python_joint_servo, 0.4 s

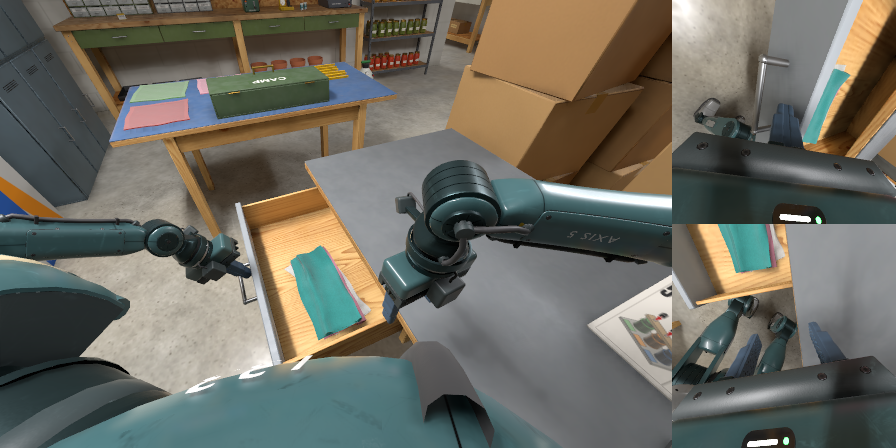R joints 87 22 -88 121 -93 92 54, 320 -24 913, 0 1 -100, 70 -71 0, 67. L joints 55 86 -94 111 94 -26 -125, 371 348 747, 34 -40 -85, 57 -63 52, 0. Torso joints 353. Base. Head 18 46. Camera 105 26 1282, 66 22 -72, 31 -95 0
right.servo_j([1.512, 0.381, -1.540, 2.103, -1.618, 1.597, 0.940])
right.gripper.move(0.067)
left.servo_j([0.961, 1.501, -1.645, 1.931, 1.635, -0.460, -2.185])
left.gripper.move(0.000)
torso.move(0.353)
base.move(0.000, 0.000, 0.000)
head.move(0.320, 0.799)

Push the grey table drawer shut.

right.servo_j([1.512, 0.382, -1.540, 2.102, -1.617, 1.597, 0.938])
left.servo_j([0.962, 1.415, -1.630, 1.904, 1.592, -0.419, -2.115])
